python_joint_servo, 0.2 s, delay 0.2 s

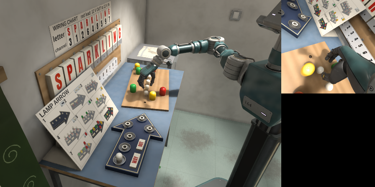R joints 95 120 -101 108 94 -48 -15, 321 -550 97, 1 0 -100, 100 -1 1, 40, tips 14 19 124, 24 74 126, 6 74 125, -10 40 66, -22 39 60. Torso joints 700. Base. Camera 840 417 758, -37 -75 -55, -90 43 3
arm.servo_j([1.665, 2.097, -1.754, 1.888, 1.640, -0.843, -0.255])
arm.gripper.move(0.040)
arm.move_thumb(0.014, 0.019, 0.124)
arm.move_index(0.024, 0.074, 0.126)
arm.move_middle(0.006, 0.074, 0.125)
arm.move_ring(-0.010, 0.040, 0.066)
arm.move_little(-0.022, 0.039, 0.060)
torso.move(0.700)
base.move(0.000, 0.000, 0.000)

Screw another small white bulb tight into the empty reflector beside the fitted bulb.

arm.servo_j([1.687, 2.100, -1.776, 1.849, 1.709, -0.858, -0.381])
arm.move_thumb(0.015, 0.019, 0.124)
torso.move(0.702)
